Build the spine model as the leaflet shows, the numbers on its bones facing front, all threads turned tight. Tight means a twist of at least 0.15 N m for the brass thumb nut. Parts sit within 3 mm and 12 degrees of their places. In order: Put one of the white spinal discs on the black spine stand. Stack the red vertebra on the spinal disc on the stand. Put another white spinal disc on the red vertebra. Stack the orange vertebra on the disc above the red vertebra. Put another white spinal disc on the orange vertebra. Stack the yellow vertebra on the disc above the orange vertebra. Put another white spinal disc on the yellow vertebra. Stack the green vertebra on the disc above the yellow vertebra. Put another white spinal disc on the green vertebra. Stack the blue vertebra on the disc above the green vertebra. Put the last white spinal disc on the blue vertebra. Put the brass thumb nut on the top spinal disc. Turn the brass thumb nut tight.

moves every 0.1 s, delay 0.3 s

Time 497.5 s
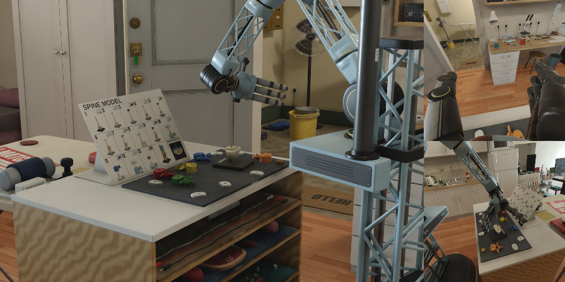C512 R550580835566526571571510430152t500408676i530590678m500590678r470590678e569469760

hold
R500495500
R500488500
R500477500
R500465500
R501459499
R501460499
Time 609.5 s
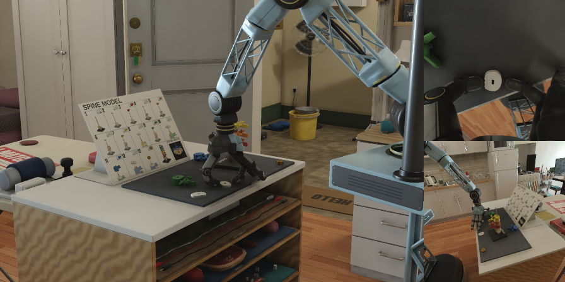C512 R513643738502600501590498544042t500465658i530622659m500531660r470625657e558482683

Rt500504500m500496500
Rt500498499m500499499
Rt500500499i500501499m500496498r500497502
Rt500501498i500499501m500495497r500494505
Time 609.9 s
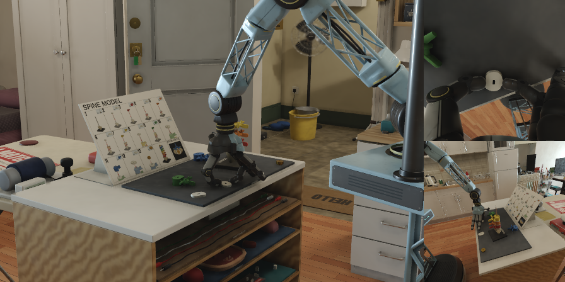C512 R513642738502600501590498544030t500471658i530622660m500524660r470625657e558482683

Rt500503499i500497502r500493506
Ri500497502m500496499r500493505
Rr500492506
Ri500495504
R500500500t500503499i500493505r500496503
R500496500m500496499
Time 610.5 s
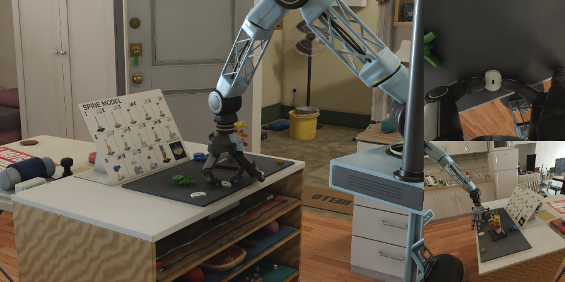C512 R513642738502600501590498544028t500472657i530618663m500523659r470616664e558482683

R501488501500499501500
R502474504502494503500t500504499i500498501m500495499r500498501
R504461507503487505500i500496502m500494498r500496503
R506453510505480506500t500505498i500495503m500493498r500494503
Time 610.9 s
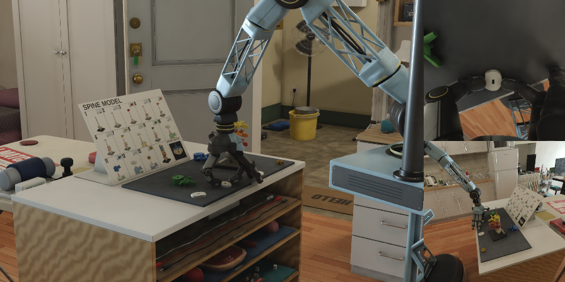C512 R513641738501600501590498544027t500472658i530612667m500522659r470612667e560480683

R508451514508475507500t500506498i500494504m500491497r500493504
R508450516509472507500i500493504m500491496r500494504
R507450517510471505500t500507497i500493504m500489495r500494504
R507451518510471503500i500494503r500493504
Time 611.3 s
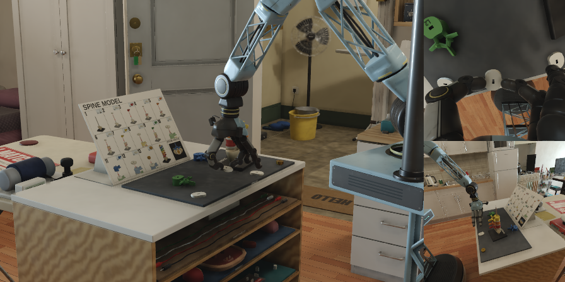C512 R515621743490599508573502568027t500472658i530606670m500522660r470605671e578467683

R507451519510471501500i500494503r500496502
R507452521510471499500i500495502r500497501
R506454524510471497500r500497501
R505457528510470496500
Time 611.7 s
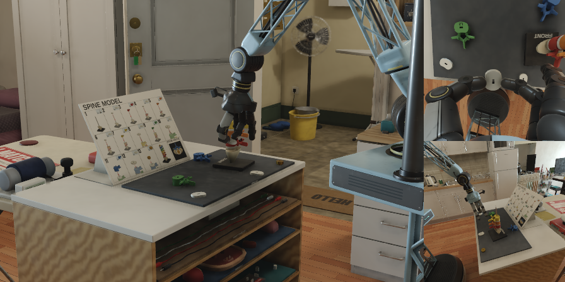C512 R517602750480597515542495591027t500473658i530600674m500522660r470599675e599456683

R505461532509470494500
R504468536508470493500
R503475538506470491500
R502482542504471490500i500499501r500498501
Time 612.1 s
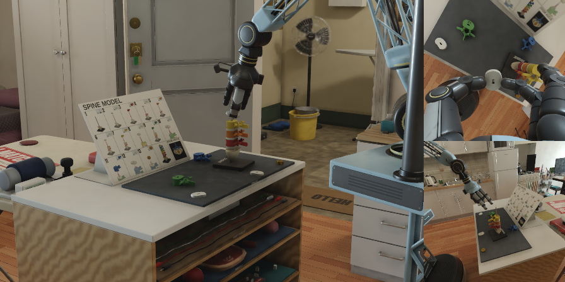C512 R520582761476595519496479598027t500473658i530595676m500522660r470596676e610452685

R501488544502471489500
R500495545499471489500
R499499545497471489500
R499503544496473489500
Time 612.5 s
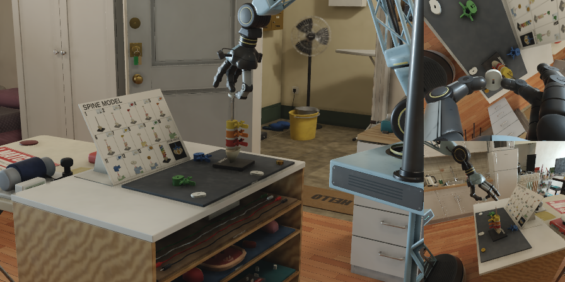C512 R521572778481597517451476584027t500473658i530595676m500522660r470595676e606455694

R499507541495475490500
R499508531495480492500
R499507521497487495500
R499503510499493498500
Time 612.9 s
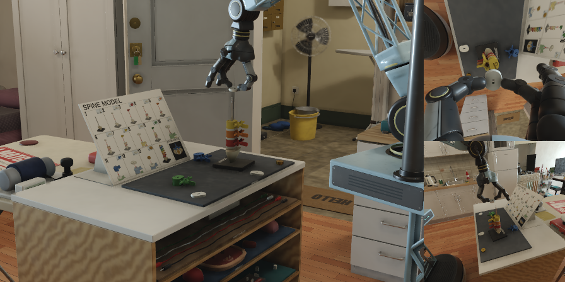C512 R521572797493600506417490556027t500473658i530594677m500522660r470594676e595465712

R500501503
hold
hold
R499499495501501502500
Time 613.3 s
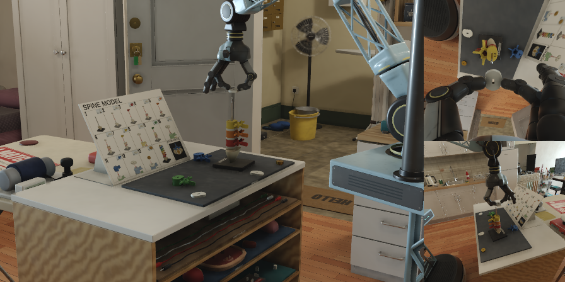C512 R521574805498600500408498540027t500473658i530594677m500522660r470594676e591469719

R498500491502502503500
R497501485502503505500
R496504482503504506500
R497505485502503505500
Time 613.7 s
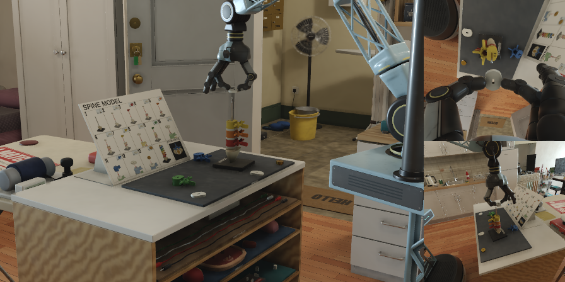C512 R521574804497600502409496541027t500473658i530594677m500522660r470594676e592468717

R498505490501501503500
hold
hold
R501500500
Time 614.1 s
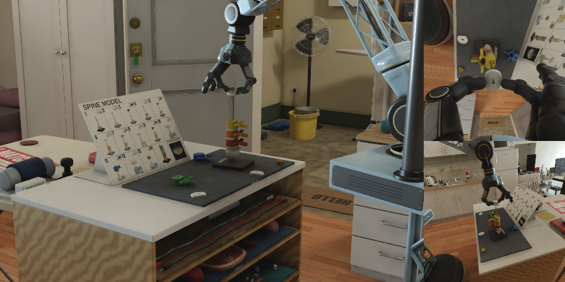C512 R519576797490599505411488545027t500473658i530594677m500522660r470594676e596464712

hold
hold
hold
R500500500e497500497
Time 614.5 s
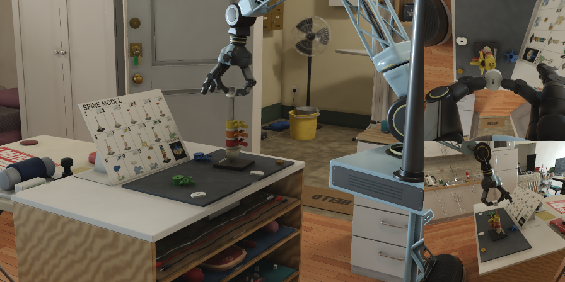C512 R519577797489599505411488545027t500473658i530594677m500522660r470594676e596464712

R500502500
R499503500
R500503500
R500503500
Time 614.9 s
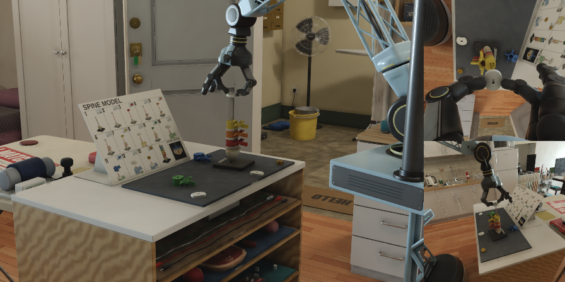C512 R519577797489599505411488544027t500473658i530594677m500522660r470594676e595464711

R500504499
R500505500
R501505500
R501505500
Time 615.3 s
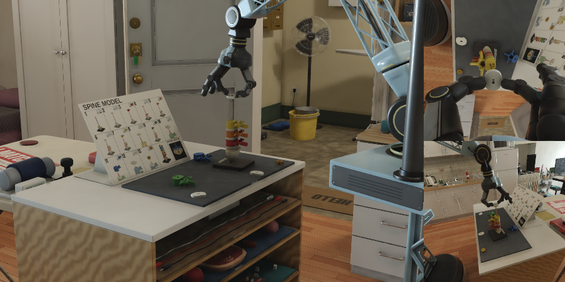C512 R519579797489599505411488545027t500473658i530594677m500522660r470594676e595464711

R500506500
R500506500500500499500
R500505500499500497500
R499504500498500496500
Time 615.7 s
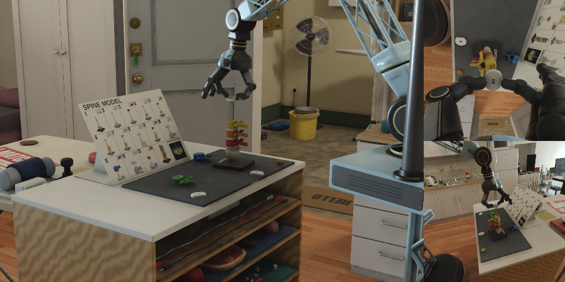C512 R519582797490599505411488545027t500473658i530594677m500523661r470594676e594465712

R499505501498500497500
R500504501499500498500
hold
hold
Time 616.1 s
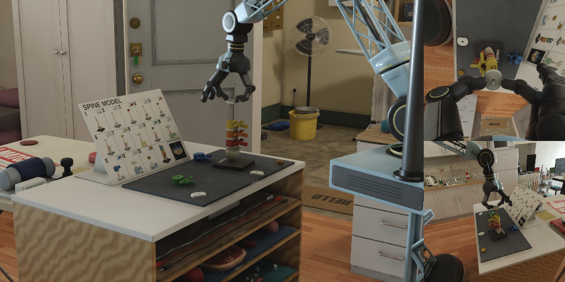C512 R519583797494600503411493545027t500473658i530594677m500522661r470594676e591467714

R500503500500500499500
R500508500499500498500
R499515501499500498500
R499520501499500498500
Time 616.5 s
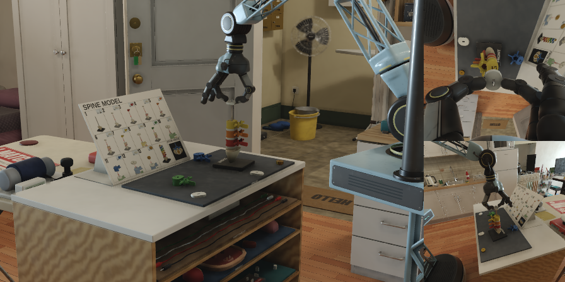C512 R519584797495600503411495545027t500473658i530594677m500523661r470594676e590468714

R500522500
R500522500
R500519500
R500514500
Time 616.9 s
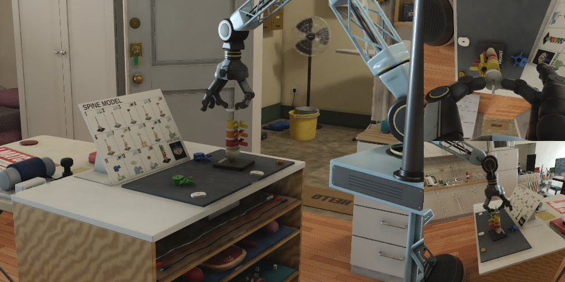C512 R519592797498600501411498545027t500472658i530594677m500522660r470594676e587471717

R500509500
R500506500
R500503500
R500501500
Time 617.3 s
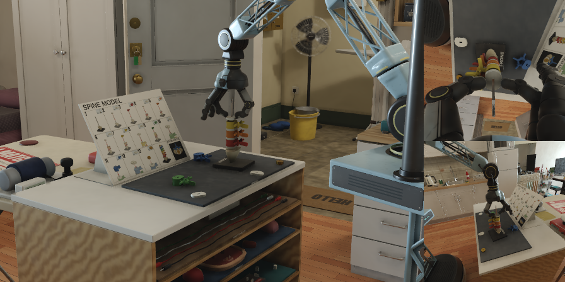C512 R519599797498600501411498545027t500472658i530594677m500522660r470594676e585473719

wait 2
Rt500503499m500494498
Rt500499500m500499500
Rm500501500
Rt500499500
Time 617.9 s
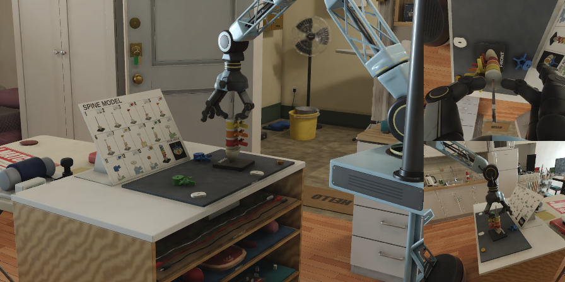C512 R519599797498600501411498545027t500472658i530594677m500522660r470594676e585473719

Rt500498500m500502500
Rm500502500
Rt500497500i500509496m500505500r500509496
Rt500499500i500517491r500517491
Ri500523486r500517491
Ri500519487r500516489
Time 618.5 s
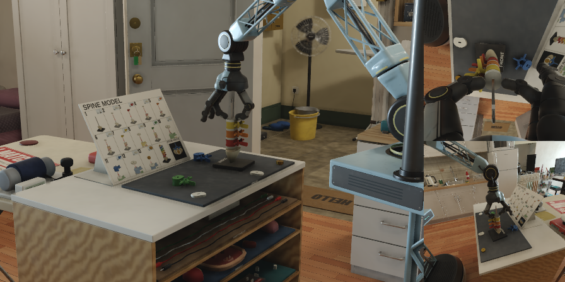C512 R519600797498600501411498545031t500470658i530596676m500525661r470596676e585473719

R500499500t500499500i500512491m500502500r500513490
R500498500t500497500i500508493m500504500r500510492
R500495500r500508493
R500491500t500497500m500502499r500505496
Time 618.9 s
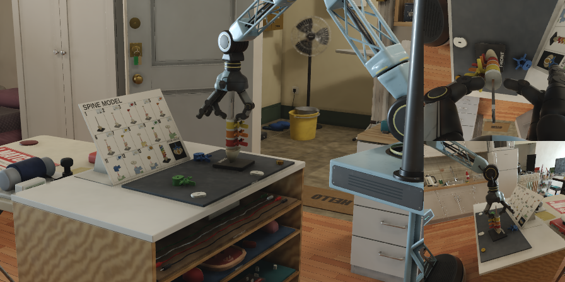C512 R519599797498600501411498545035t500470658i530618663m500528661r470614666e585473719

R501488500i500502498
R501486500
R500488500
hold
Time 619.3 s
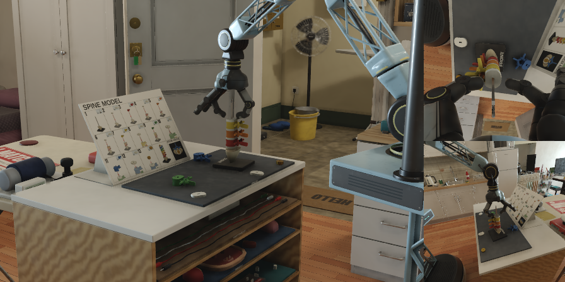C512 R519597797498600501411498545041t500467658i530624658m500531660r470624657e586472718

hold
hold
hold
Rt500498503m500503503
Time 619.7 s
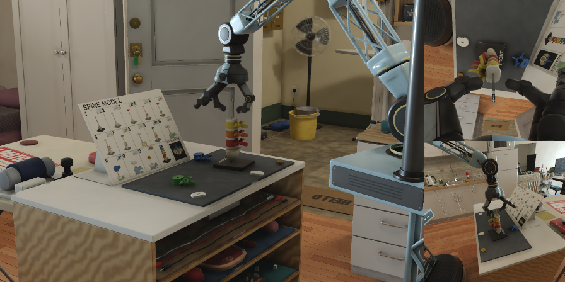C512 R519593797498600501411498545041t500466658i530624657m500531660r470625657e587471717

Rt500489511m500515512
Rt500464520m500537519
Rt500451517m500545516
Rt500454507m500539507
Rt500471499
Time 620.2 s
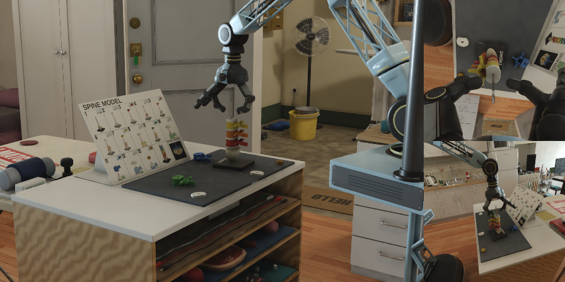C512 R519593797498600501411498545056t500461664i530624657m500540668r470625657e587471717

Rt500486497m500513498
hold
hold
R496502495501505501500
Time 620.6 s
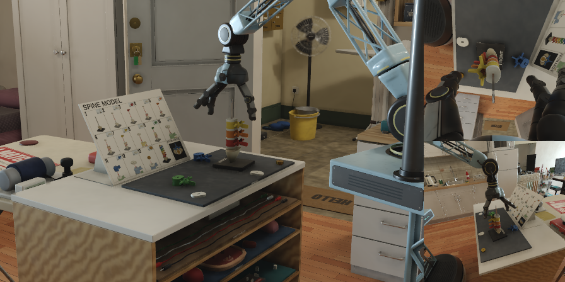C512 R519593797498600501411498545151t500411677i530624657m500585679r470625657e587471717

R491505488502510504500
R484510478504516508500
R479513471505522510500t500502500m500498500
R475515467504525512500t500505500m500495500
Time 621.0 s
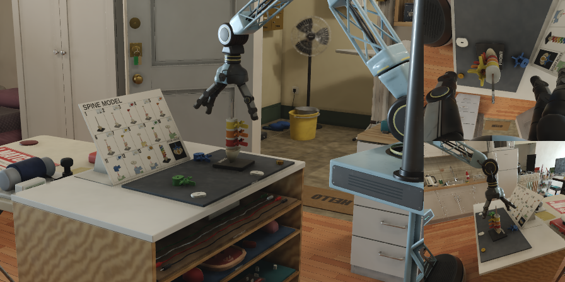C512 R517594796497600502413496550152t500408676i530624657m500590678r470625657e586470715

R473516465502526513500t500508500m500492500
R473516464500527512500t500510500m500490500
R473516463499527511500t500510500m500489500
R472518463497527511500t500509500m500489500e483503474
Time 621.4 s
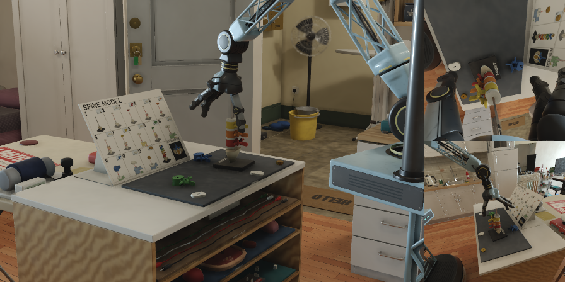C512 R507600783484598511436481575152t500411676i530624657m500586678r470625657e585467705

R472518464494527510500t500507499m500489499
R472518463493527508500t500506499m500489499
R472518463492527507500t500506499m500489500
R471519462491527505500t500507499m500489500
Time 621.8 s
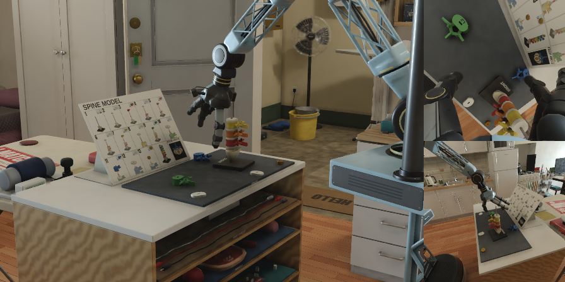C512 R494608766473595517482478596125t500423677i530624657m500571678r470625657e578468694

R473518464491526503500t500508500m500489501
R475517468492524502500t500509500m500489500
R480516474493521501500t500509500m500488500
R486516485495513500500t500509500m500488500
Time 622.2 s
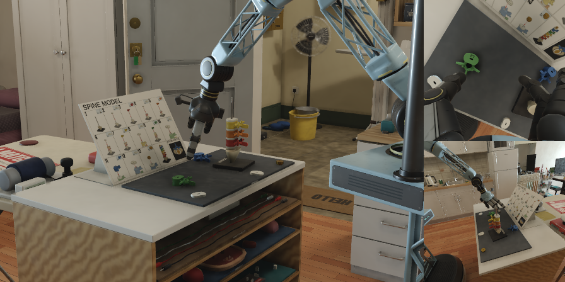C512 R483615751473595516520489597107t500430676i530624657m500560678r470625657e567474682

R491514494498506499500t500509500m500489500
R496508498t500509500m500495500
Rt500510500m500496500
R501500501500500501500t500510500
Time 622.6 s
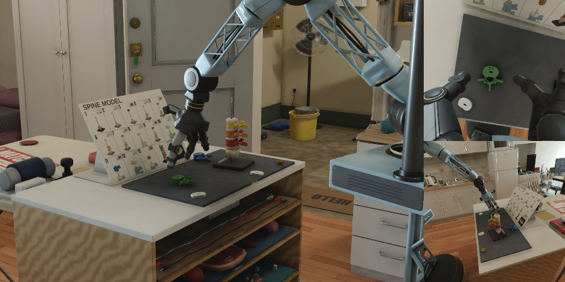C512 R475623742476596515545497589084t500439676i530624657m500546678r470625657e558481675

R501500501t500510500
Rt500501500m500496500
Rt500508499i500496504m500486497r500498502
R500500500t500502500i500501500m500501500r500500499
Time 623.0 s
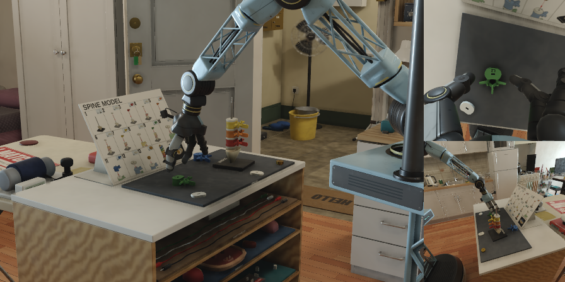C512 R475624742476596515546497589068t500449676i530624657m500541678r470625657e558481675

R500504500t500501500m500503500
R500510500t500502500m500508501
R500518500r500505496
R499523500r500505496
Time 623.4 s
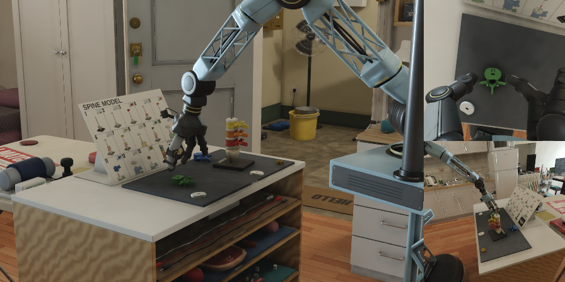C512 R474624742476596515546498589057t500455676i530624658m500535677r470623659e557482675

R500523500
R500518500
R501512500
R500508499
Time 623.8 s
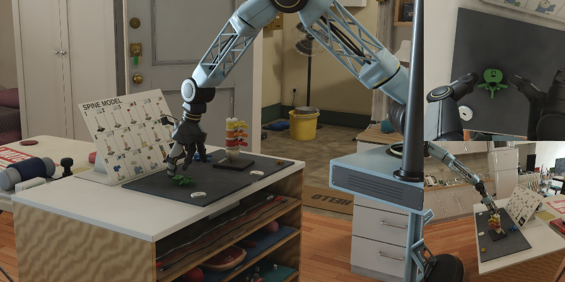C512 R474633741477596515546498589061t500456676i530624658m500541678r470623658e554486678

R500504500
hold
hold
Rt500501500i500501499m500499500
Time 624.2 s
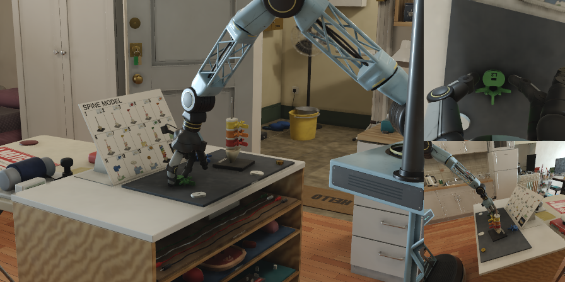C512 R474638741476596515546498589061t500456676i530624658m500541678r470625657e552488679

Rt500505500m500495500
Rt500508500m500492500
Rt500511500m500490500
Rt500503500i500501499m500496500r500499501
Rt500508498i500499501m500488497r500496503
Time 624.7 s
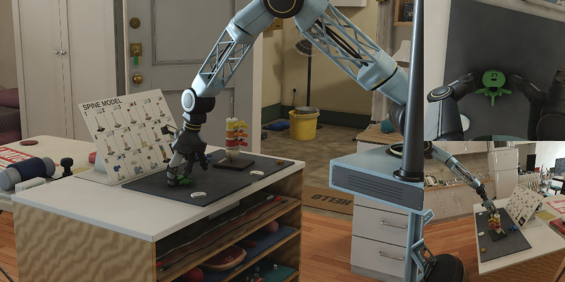C512 R474638742476596515546498589057t500458676i530623658m500538678r470625657e552488679

Rt500501500i500502498m500499500r500499500
Rt500507499i500500499m500490498r500499501
Rt500513497i500497502m500482495r500493505
Rt500518495i500493506m500474491
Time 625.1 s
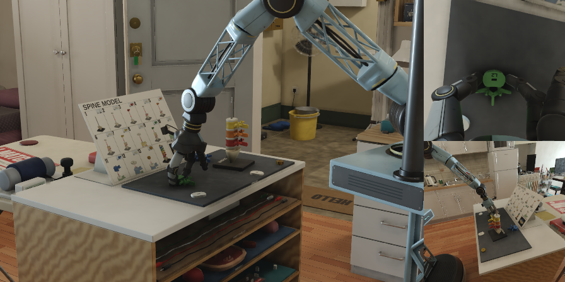C512 R474638742476596515546498589043t500465675i530622659m500531677r470622659e552488679

Ri500493505m500476492r500492506
Ri500495504m500476492r500492505
Rt500516496i500495503r500492505
Rt500515496i500494504m500477493r500492505
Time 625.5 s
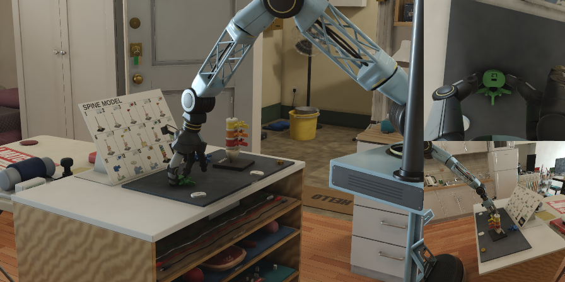C512 R474638742476596515546498589040t500466675i530614666m500530677r470615664e552488679

Rm500478493r500492505
R500499500t500516496i500494503m500476493r500493504
R500495500t500517496m500475492r500493504
R501488501t500517495i500496502m500474491r500493504
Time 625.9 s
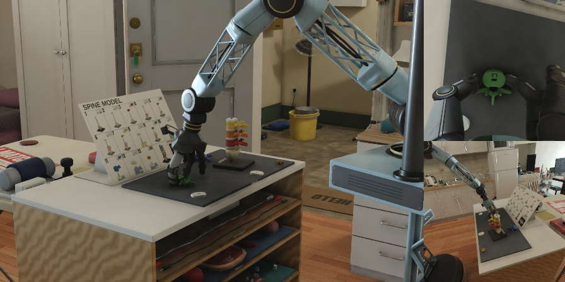C512 R474638742476596515546498589040t500466675i530608670m500530677r470608669e552488679

R505474504500499501500i500495503r500494503
R511462507500499502500i500494503r500494503
R519454513500500503500
R526452519500500503500e537469504
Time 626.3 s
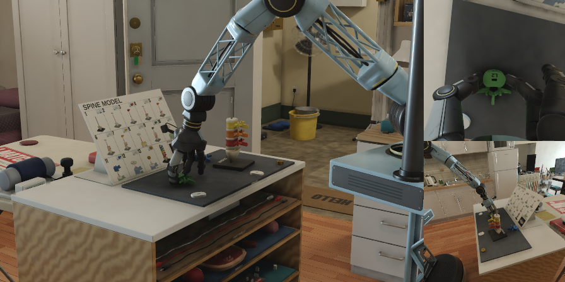C512 R475634742476596515545498589040t500467675i530603673m500530678r470599674e555484679

R530452523500499503500i500498501e539470505
R531452524501499502500
R530451524
R529451524502500500500
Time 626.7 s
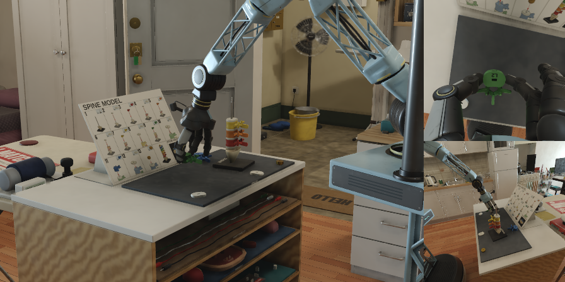C512 R483614749471595515545499589040t500467675i530597676m500530678r470595676e571471680

R529451525503500499500
R530452526503500498500
R532456529501500497500
R536462532500500496500
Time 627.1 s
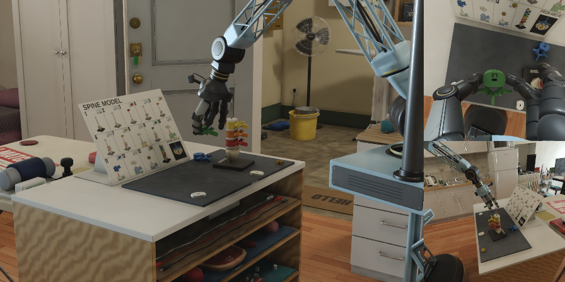C512 R497593759469594517544498590040t500467675i530596676m500530678r470595676e587461680

R539471533498500496500
R538480532497500496500
R530489525497500497500
R519494516497501498500
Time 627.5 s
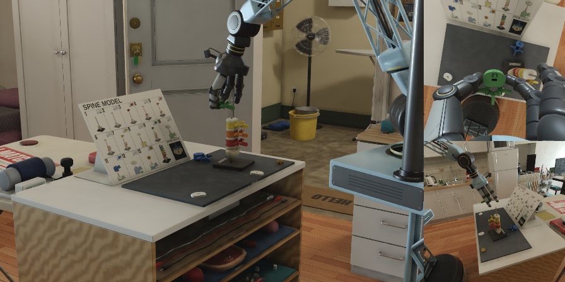C512 R511574772472594518544495590040t500467675i530596676m500530678r470595676e599456682

R509497508
hold
hold
hold
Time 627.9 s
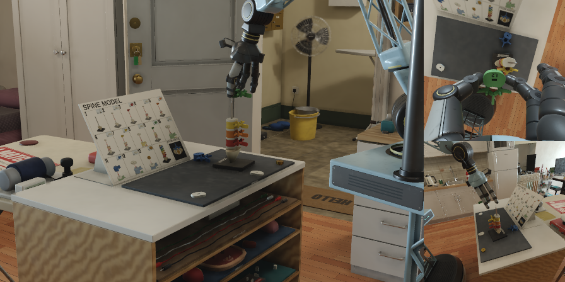C512 R523570781475596514544498590040t500467675i530596676m500530678r470595676e601455686

R499500508
R497500517
R495502527
R494504532
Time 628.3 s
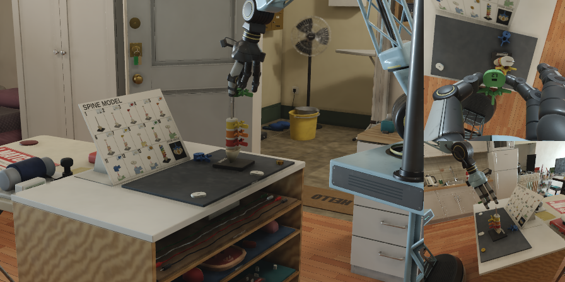C512 R523570782476596514544498590040t500467675i530596676m500530678r470595676e600456686

R495506528
R497507518500501500500e485509509
R499504507
hold
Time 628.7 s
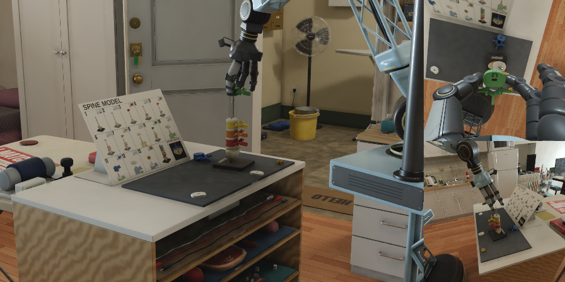C512 R521571794476596514544498590040t500467675i530596676m500530678r470595676e592460693

R501500500
hold
hold
R500502500
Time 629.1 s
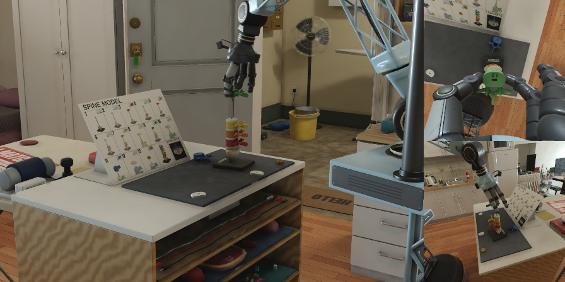C512 R520573796476596514545498589040t500467675i530596676m500530678r470595676e590461694

R500503500
R500503500
R501503500
R501503500
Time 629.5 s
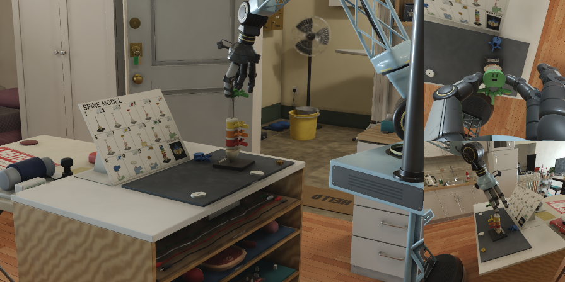C512 R520573797476596514545498589040t500467675i530596676m500530678r470595676e590462694

R500503500
R500503500
R500504500
R500505500
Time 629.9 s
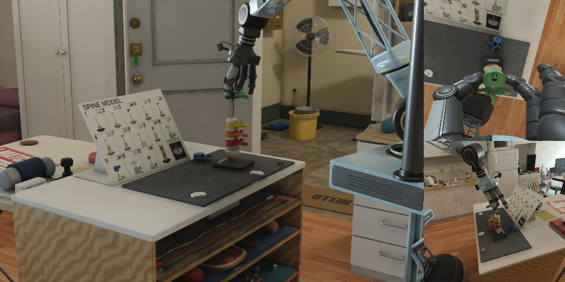C512 R520575797476596514545498589040t500467675i530596676m500530678r470595676e590462695

R500505500
R500503500
R501502500
R501502500
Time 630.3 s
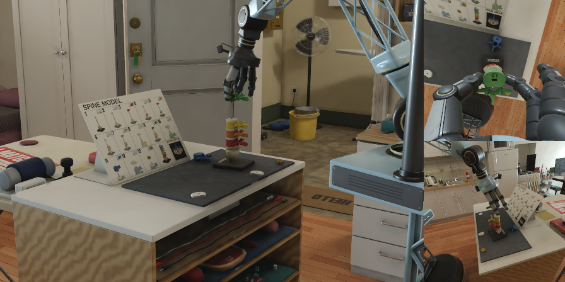C512 R520577797476596514545498589040t500467675i530596676m500530678r470595676e589462695

R500502500
R500502500
R500502500
R500503500
